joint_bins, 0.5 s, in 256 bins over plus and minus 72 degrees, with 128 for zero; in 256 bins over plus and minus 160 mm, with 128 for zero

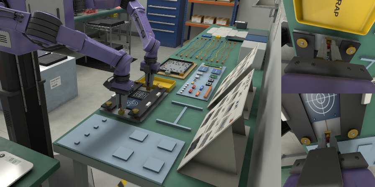R joints 89 1 60 76 -64 -71 1, 472 50 54, 1 0 -100, 100 5 1, 13. L joints 102 62 45 102 -74 -64 -32, 459 347 49, 0 0 -100, 100 5 0, 13. Torso joints 824. Base. Camera 1000 -789 597, -41 80 -44, 88 48 4

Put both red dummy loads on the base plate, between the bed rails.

128 128 128 127 128 128 127 0 128 127 128 128 128 128 128 0 128 128 128 128
